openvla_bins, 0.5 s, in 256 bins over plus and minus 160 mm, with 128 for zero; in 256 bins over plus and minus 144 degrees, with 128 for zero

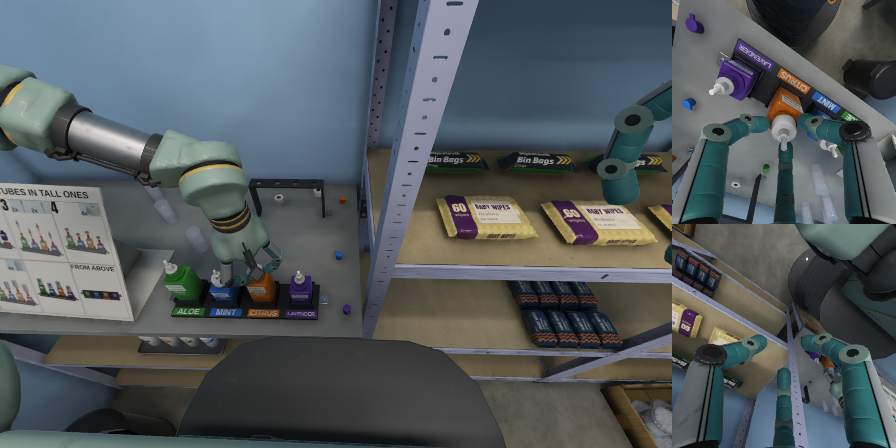R 227 -6 174, 0 65 76, -100 4 -3, 45, tips 0 -31 147, 26 15 146, -26 15 146. L -163 91 529, 0 65 76, -49 66 -57, 34, tips 0 26 145, 20 -16 145, -22 -10 144. Base. Camera 1442, 0 -65 -76

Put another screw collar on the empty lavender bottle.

128 128 128 128 128 128 81 128 128 128 128 128 128 128 128 128 122 101 101 128 108 105 92 128 129 129 130 129 129 127 126 129 128 128 128
